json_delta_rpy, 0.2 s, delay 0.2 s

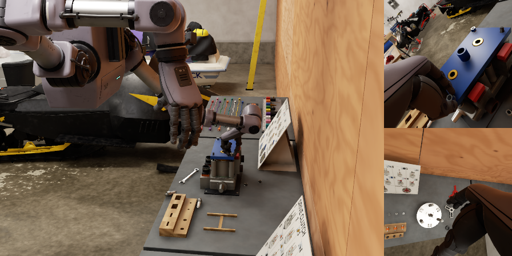R 377 -455 1452, -40 23 -89, 71 -54 -46, 96, tips 15 -12 123, 26 105 124, 5 106 125, -16 106 122, -40 102 103. L 433 498 991, 1 0 -100, 92 -39 1, 10, tips 15 -31 124, 21 -57 125, 5 -57 125, -11 -40 66, -27 -37 60. Base. Camera 558 -1317 1753, -15 93 -33, 99 16 -2

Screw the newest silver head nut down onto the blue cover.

{"left": {"position": {"x": 0.2, "y": -0.1, "z": -1.2}, "rotation": {"roll": 0.1, "pitch": -0.2, "yaw": -23.0}, "grip": 0.00, "thumb": {"thumb_x": 1.0, "thumb_y": -4.9, "thumb_z": -1.0}, "index": {"index_x": 0.0, "index_y": 2.1, "index_z": -1.1}, "middle": {"middle_x": 0.0, "middle_y": 2.4, "middle_z": -1.4}, "ring": {"ring_x": 0.0, "ring_y": 0.1, "ring_z": -1.9}, "little": {"little_x": 0.0, "little_y": 0.0, "little_z": -1.9}}}
